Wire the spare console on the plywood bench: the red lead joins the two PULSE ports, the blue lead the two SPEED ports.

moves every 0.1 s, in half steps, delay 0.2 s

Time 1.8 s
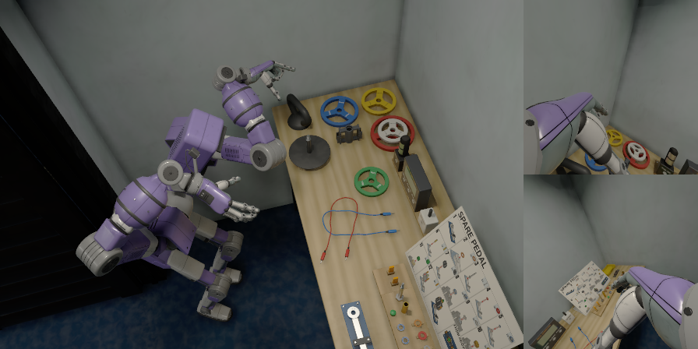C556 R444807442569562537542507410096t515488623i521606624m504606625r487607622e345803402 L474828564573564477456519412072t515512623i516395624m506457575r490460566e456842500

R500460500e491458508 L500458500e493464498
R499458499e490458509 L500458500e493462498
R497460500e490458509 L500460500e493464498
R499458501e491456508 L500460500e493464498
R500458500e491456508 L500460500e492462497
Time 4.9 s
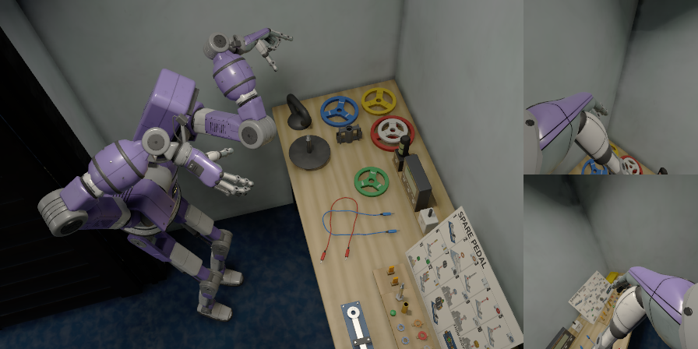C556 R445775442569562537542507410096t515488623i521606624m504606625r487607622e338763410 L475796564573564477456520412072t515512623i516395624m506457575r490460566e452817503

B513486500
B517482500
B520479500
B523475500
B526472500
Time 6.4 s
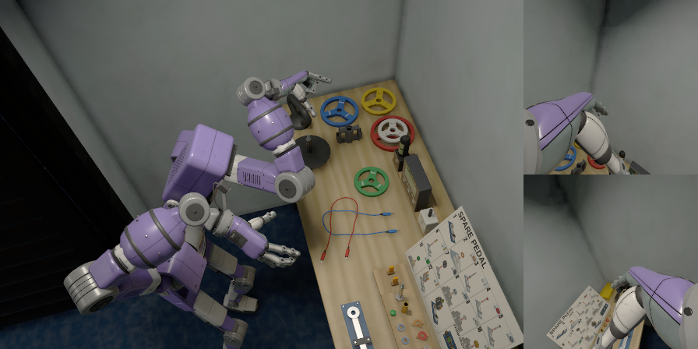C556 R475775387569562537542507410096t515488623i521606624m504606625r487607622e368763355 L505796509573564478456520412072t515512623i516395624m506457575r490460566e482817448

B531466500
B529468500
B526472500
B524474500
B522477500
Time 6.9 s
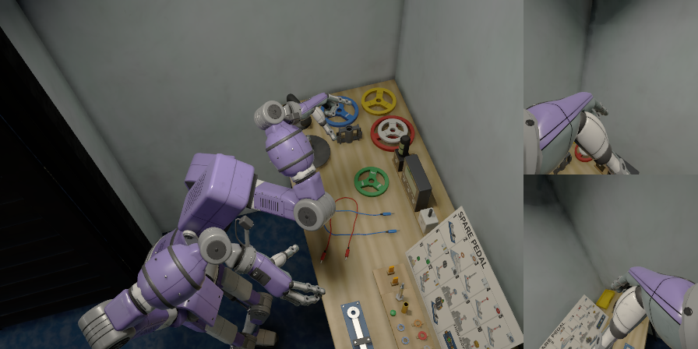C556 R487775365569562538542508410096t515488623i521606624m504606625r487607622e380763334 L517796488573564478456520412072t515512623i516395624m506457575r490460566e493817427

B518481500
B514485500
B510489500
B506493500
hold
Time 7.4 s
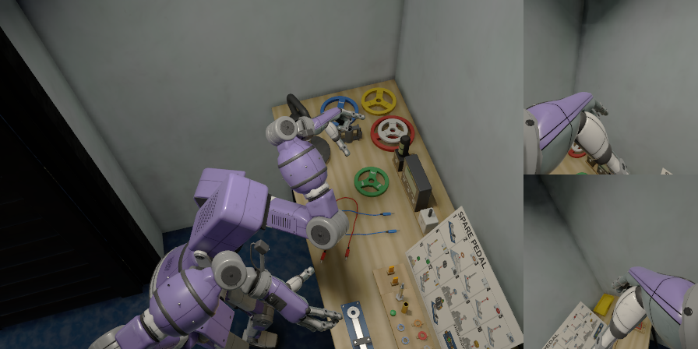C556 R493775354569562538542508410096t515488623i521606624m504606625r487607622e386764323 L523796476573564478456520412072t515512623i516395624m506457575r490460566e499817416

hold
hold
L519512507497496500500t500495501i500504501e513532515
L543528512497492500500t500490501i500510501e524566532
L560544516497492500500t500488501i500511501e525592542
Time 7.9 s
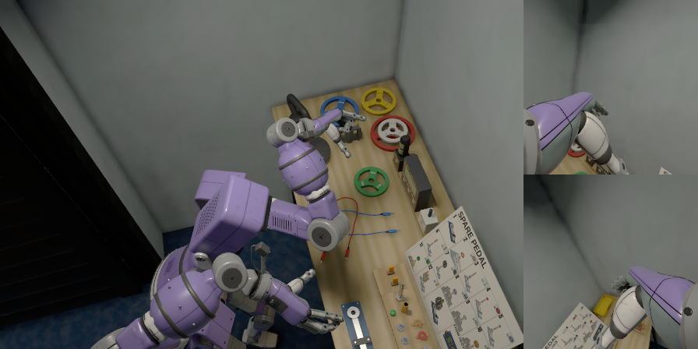C556 R494775353569562537542507410096t515488623i521606624m504606625r487607622e387764321 L524796476574564478456519412072t515512623i516395624m506457575r490460566e500817414

L567554518494490500500t500489499i500513496e517608546
L564564518494490500500t500489494i500513488e504614547
L560570516496490498500t500488487i500514483e494616548
L555576513496492498500t501489484i501511487e483616547
L549580510496492498500t501491488i501510494e472614547
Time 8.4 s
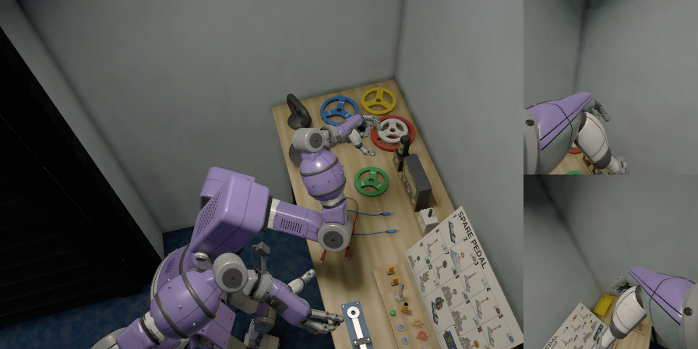C556 R494775353569562538542507410096t515488623i521606624m504606625r487607622e386763321 L541810480575564482465516408042t515494621i516417617m506457575r490460566e505842425

L542584508496492498500t501489494i501510499e460610549
L535588506494492500500t501490498i501505500e451600533
L528592504494492500500t500495499i501505500e445590522
L521594503496492498500e434588532
L514596501497492500500e427588547
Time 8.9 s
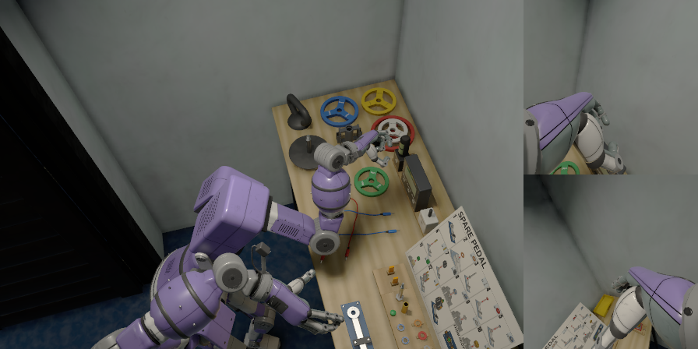C556 R494775353569562538542507410096t515488623i521606624m504606625r487607622e387764321 L553833483576563485472512405019t517477607i517430608m506457575r490460566e497872437

L506592500497492500500t500499500e420578555
L497596500494492500500t501498500e413572559
L490596498494492500500t501497500e410562559
L482594498494490500500t500500499i500502499m500500499e406552560
L476592497494490500500t500498500i499500500e406540560
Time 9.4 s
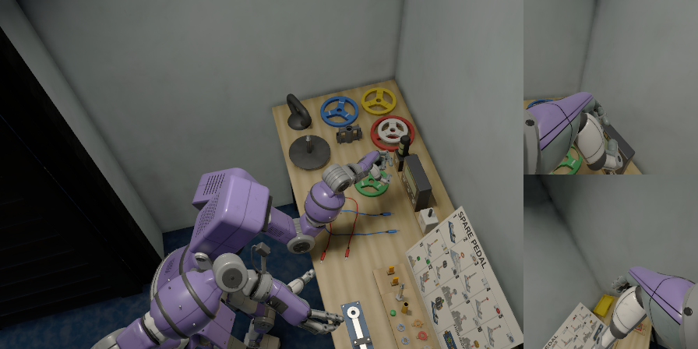C556 R494775353569562538542507410096t515488623i521606624m504606625r487607622e387763321 L555859483578562489480508402015t517475606i518433608m506457575r490460566e476894450

L468588497494490500500e406528560
L462588496496490501500i500499500e407522549
L458586498494490500500m500500501e412514536
L463586498494488500500e422508527
L477590502494488500500e438502523
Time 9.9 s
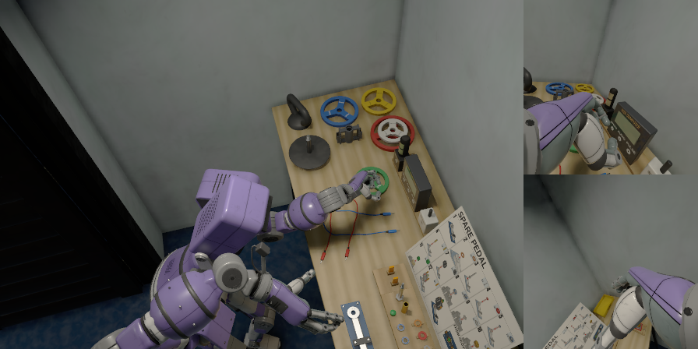C556 R494775353569562538542507410096t515488623i521606624m504606625r487607622e387763321 L545886483579561495491504400013t517473606i517433608m506457574r490460566e446905467

L496592504494492500500e456502507
L504594504496494501500e468504494
L508588503e479500500
L504576502e484498509
L500558500e488496516
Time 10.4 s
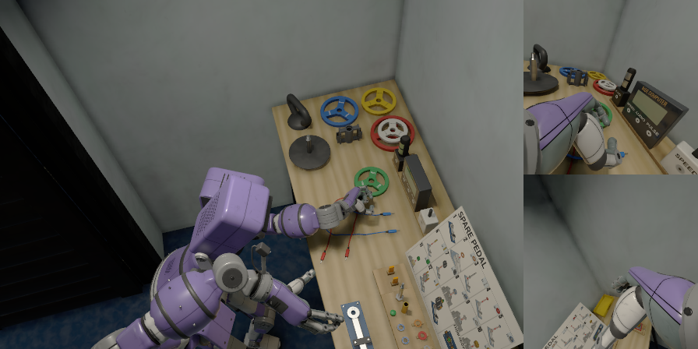C556 R494775353569562538542507410096t515488623i521606624m504606625r487607622e387764321 L543909483579561498498500400013t517473606i517433608m506457575r490460566e435906469

L500530500e495496512
L500508500e500498506
hold
hold
hold
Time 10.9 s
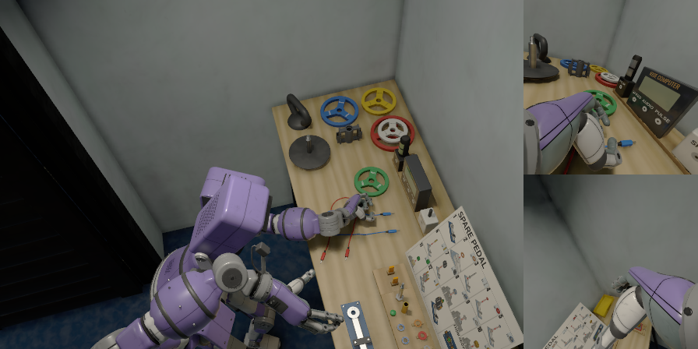C556 R494775353569562538542507410096t515488623i521606624m504606625r487607622e386763321 L543919483579561498498500400013t517473606i517433608m506457575r490460566e432905471

hold
L508502500500500508500
L518506500500500518500
L525510501501498526500
L528514502501498528500
L531512502501500531500
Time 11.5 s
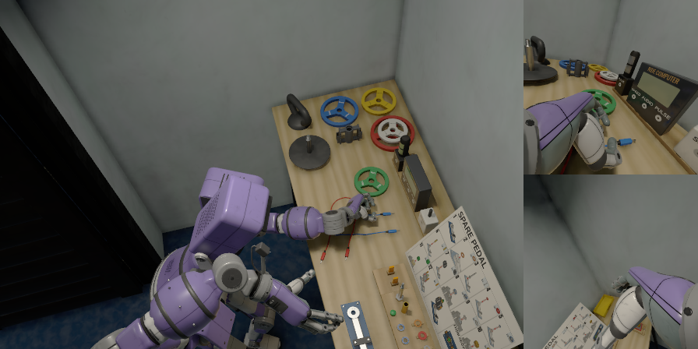C556 R494775353569562537542507410096t515488623i521606624m504606625r487607622e387763321 L546920484573568499498500400013t517473606i517433608m506457575r490460566e436905471

L528512502500500530500
L527510500500500527500
L523510498502500523500
L520516501500500518500e540488499
L517522501499500514500e530490500
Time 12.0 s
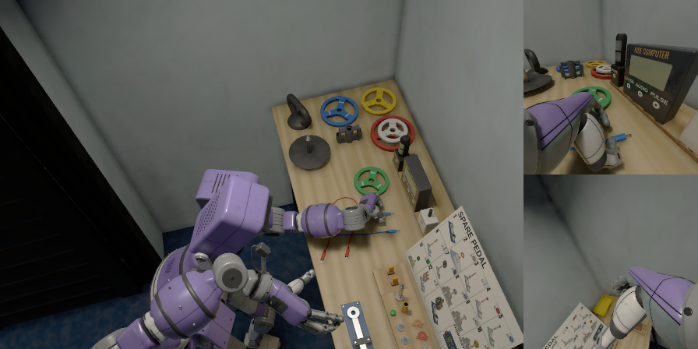C556 R494775353569562537542507410096t515488623i521606624m504606625r487607622e387763321 L553924484551586500499500400013t517473606i517433608m506457575r490460566e455902469

L513522499e517494498
L508520500
L503514500
hold
Lt500501500
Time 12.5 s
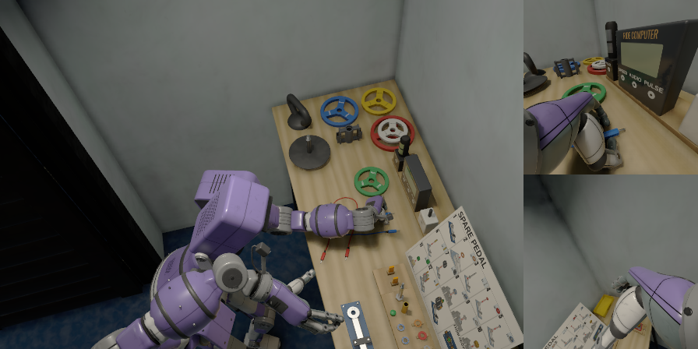C556 R494775353569562537542507410096t515488623i521606624m504606625r487607622e387763321 L556930484545589500499500400013t517473606i517433608m506457575r490460566e460900469

hold
hold
Lt500496500i500505500
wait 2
Lt500498500i501505500
hold
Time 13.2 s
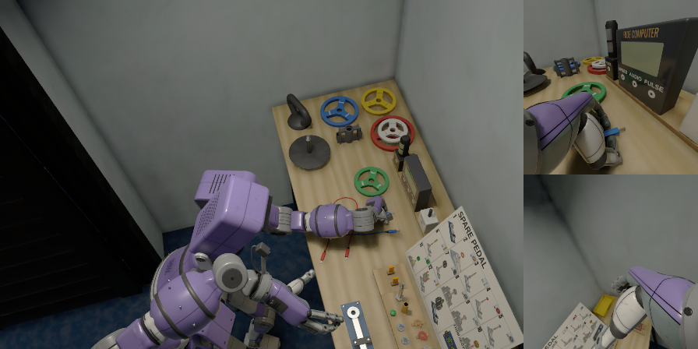C556 R494775353569562538542507410096t515488623i521606624m504606625r487607622e387763321 L556930484546589500499500400008t518470606i518436608m506457574r490460566e459901469

Lt500498500i501505500
Lt499497500i500505500
hold
Lt500501500i499500500
Lt500498499i500503498m500500499r500500499
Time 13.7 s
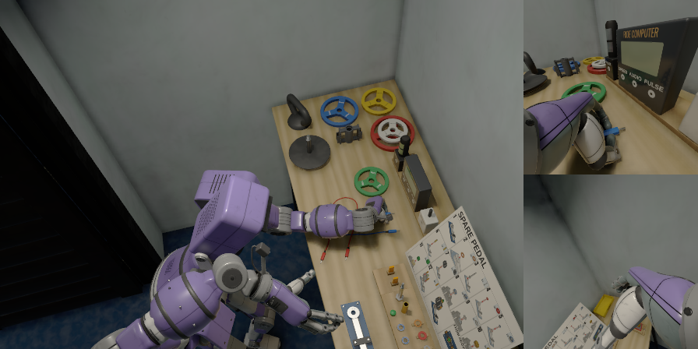C556 R494775353569562538542507410096t515488623i521606624m504606625r487607622e387763321 L556930484546589500499500400002t518467606i519442608m506457574r490460566e459901469

Lt500494497i501506496m500500497r500500497
Lt501491496i502508496
L501492501t500494497i501506497m500500497r500500497
L501478504500498500500t500496499i500504499m500500497r500500497
L506468522500494500500t500497499i500503499m500500497
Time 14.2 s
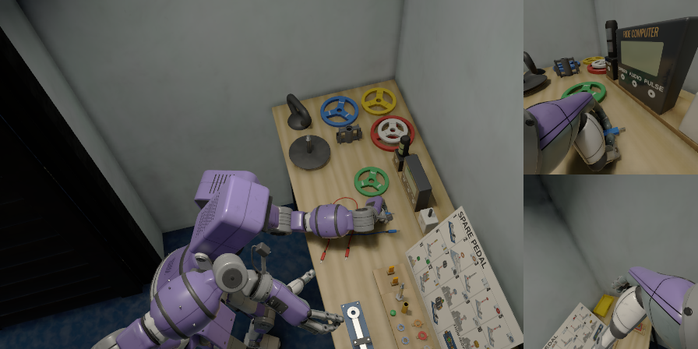C556 R494775353569562538542507410096t515488623i521606624m504606625r487607622e387764321 L556929484546589500499500400000t518466605i519444607m506457571r490460563e460901469

L513470547501488501500m500500497r500500497
L519476566500482503500m500500497r500499497
L521478575500480503500m500500497
L520478573500480503500
L516482563501482501500m500499498r500499499e534474520
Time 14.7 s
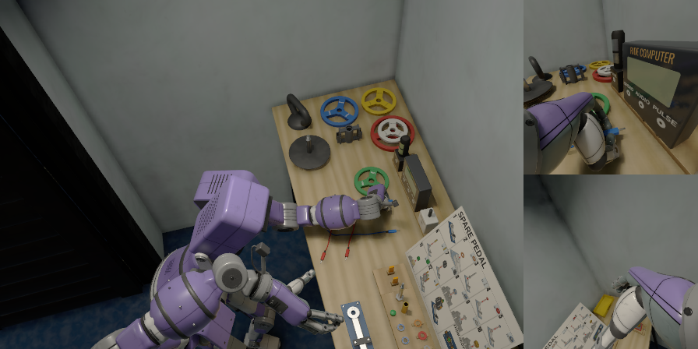C556 R494775353569562538542507410096t515488623i521606624m504606625r487607622e387763321 L559923495544590504510500400001t518466606i519443608m506457567r490459559e465898470

L513486550500486500500m500499498
L511490539500490500500r500499499
L507492526500494500500r500499499
hold
hold
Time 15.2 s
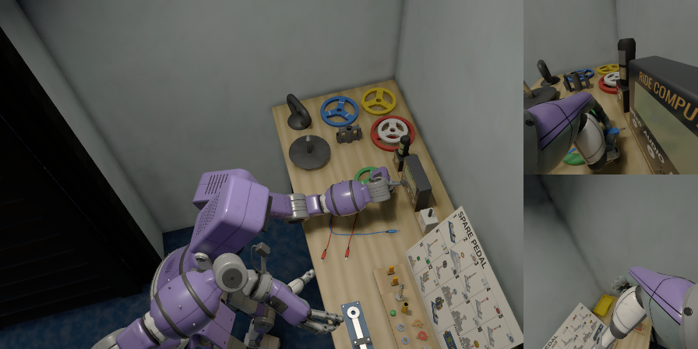C556 R494775353569562538542507410096t515488623i521606624m504606625r487607622e387764321 L563919510542590510523500403001t518466606i519443608m506456564r490458557e474891475

hold
hold
hold
hold
L507502499501498501500
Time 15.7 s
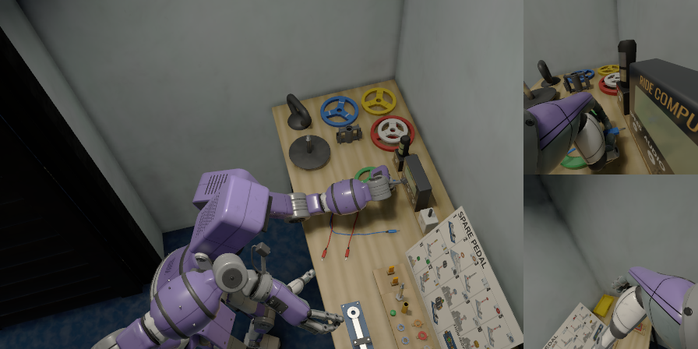C556 R494775353569562538542507410096t515488623i521606624m504606625r487607622e387764321 L563918511542590510523500403001t518466606i519443608m506456564r490457557e474891475

L514502498501496501500
L517500498
L514500501
L513500502
L511500503
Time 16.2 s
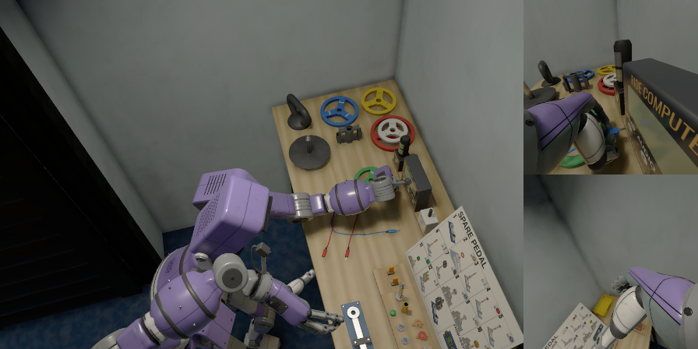C556 R494775353569562538542507410096t515488623i521606624m504606625r487607622e387764321 L565919510541590511525501403001t518466606i519443608m506456564r490457557e477889474

L510500502
L510498502
L507500502
Li501504498
Lt501496498i501505498m500499499
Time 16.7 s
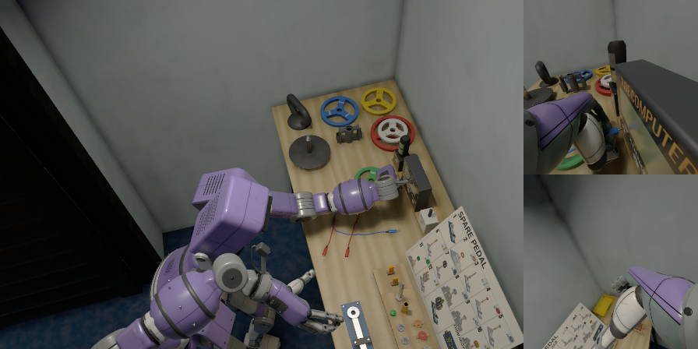C556 R494775353569562538542507410096t515488623i521606624m504606625r487607622e387764321 L568919511541590511525501403001t517466606i519443608m506456564r490457557e480887473

Lt501495497i501506497
Lt502492496i502509495
L503500500t503485492i503515491m500500501r500500501
L506500500500498500500t504478486i505521485
L508500500r500499500
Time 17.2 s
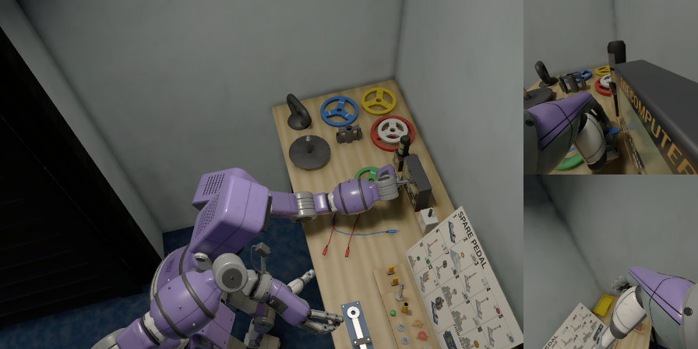C556 R494775353569562538542507410096t515488623i521606624m504606625r487607622e387764321 L568919511542590511525501403001t517465605i519444607m506455563r490457557e480887473

L508500500500498500500t504476485i505522484m500500499
L507498502r500500499
L507500502500496500500
L510500502
L513500502
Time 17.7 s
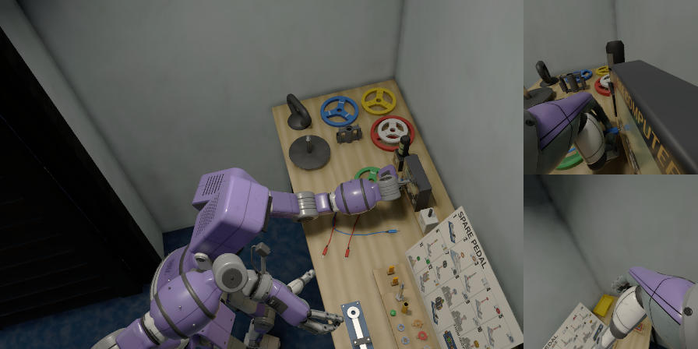C556 R494775353569562538542507410096t515488623i521606624m504606625r487607622e387764321 L569919511541590512527501404000t517465606i519444608m506455563r490457556e481886473

L514500504499498499500
L517500504
L518498502500498500500
L518500502
L517500504500498500500
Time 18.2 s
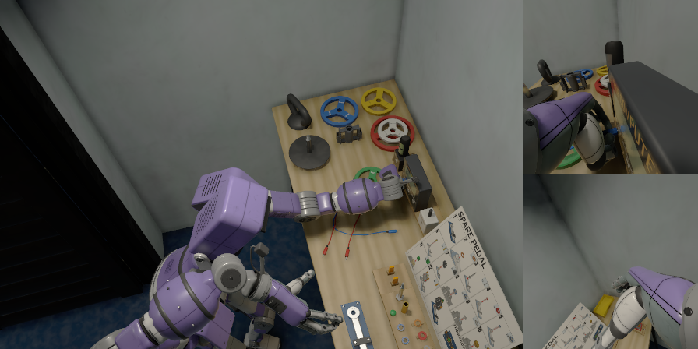C556 R493775353569562538542507410096t515488623i521606624m504606625r487607622e387764321 L571919511541590513529500404000t516464606i519444608m506455563r490457556e483885472

L518500502
L520500504
hold
L511500501
L506500500
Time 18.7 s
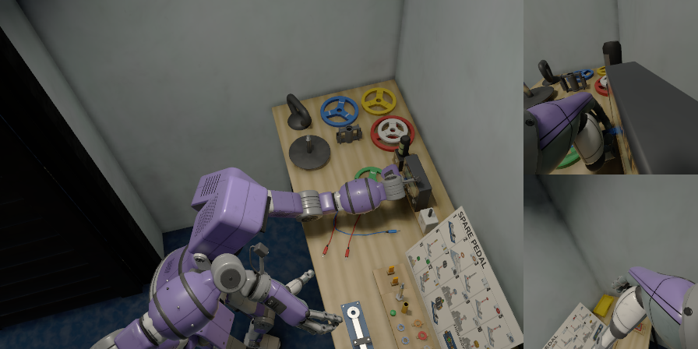C556 R493775352569562538542507410096t515488623i521606624m504606625r487607622e387764321 L572919512541590513530501405000t514464605i519444608m506455563r490457556e485883471

hold
L506500500
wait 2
L501500499
L496500498
L496500498
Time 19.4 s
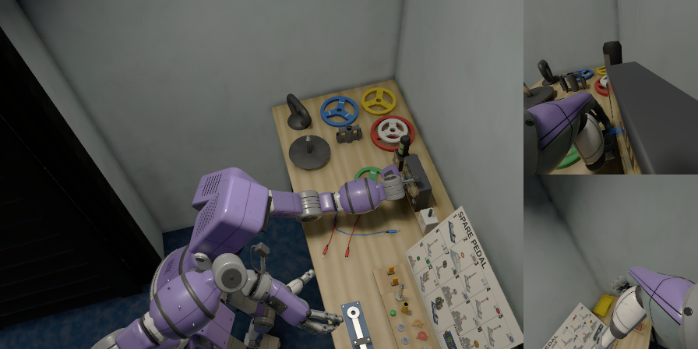C556 R494775353569562538542507410096t515488623i521606624m504606625r487607622e387764321 L572919512541590513530500405000t514464606i519444608m506455563r490457556e485884472

Lt505478485i505521484r500500499
Lt504482489i504517488m500500499r500499499
Lt503484491i503515490
Lt503487492i503513492
Lt501495498i501505498r500501500
L499498499t500501500i499500500m500500501
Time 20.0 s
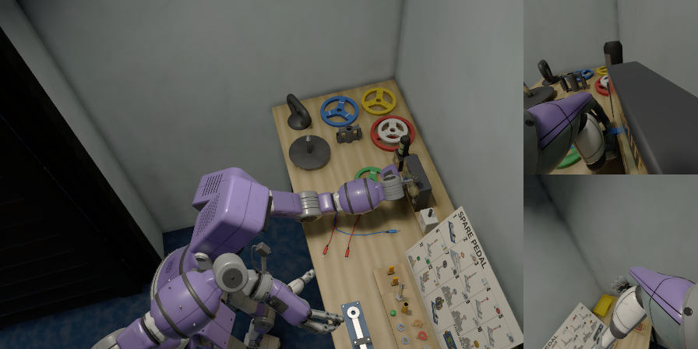C556 R494775353569562537542507410096t515488623i521606624m504606625r487607622e387764321 L571919512541590513530500405000t516465606i519444608m506455562r490456555e484884472

Lt500501500i500499500
Lt500502499i500499499
Lt500502499i500498499
Lt500506501i499494499m500501502r500500502
Lt501508502i499489499m500501505r500501505
L500500500t501505501i499492500m500502507r500501506
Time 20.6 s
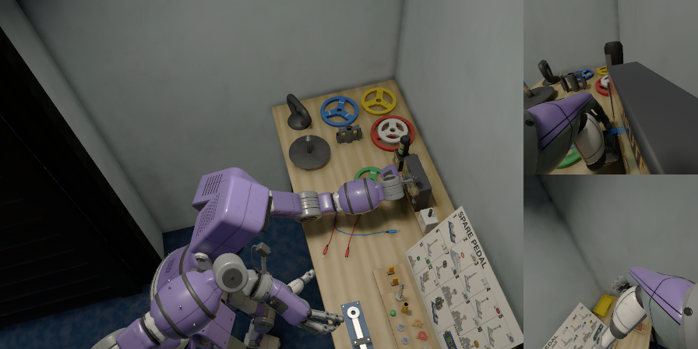C556 R494775353569562538542507410096t515488623i521606624m504606625r487607622e387764321 L571919511541590513530500405005t515468605i518441608m506455563r490457555e484884472

Li500496500m500501507r500501505
Lt501499499m500500506r500501505
Li500501500r500501504
L497496500r500501503
L486478496500500494500m500500501
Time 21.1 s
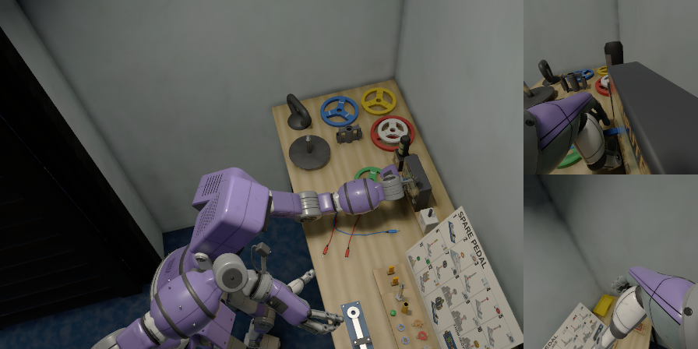C556 R494775353569562538542507410096t515488623i521606624m504606625r487607622e387764321 L571919511541590513530500405014t517473607i518432608m506457572r490459563e484884472

L472462490502500487500m500500501r500500501
L457466464505506482500
L451482436507510478500e422556494
L449502416506514476500e416554487
L454516407506516476500e416548478
